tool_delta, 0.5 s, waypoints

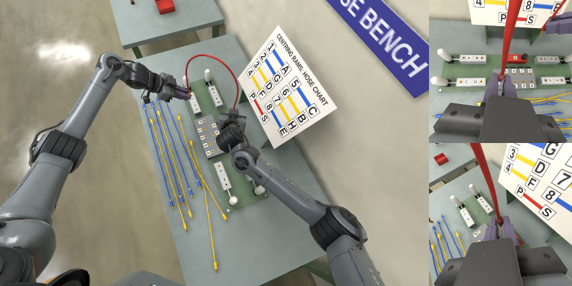R 75 658 387, 13 59 80, 99 0 -16, 14. L -118 657 469, 69 71 15, 19 3 -98, 14. Base. Camera 953, 0 93 36, 100 0 0

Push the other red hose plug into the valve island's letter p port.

R490500507500500500487 L491500508500500500487 B500500500
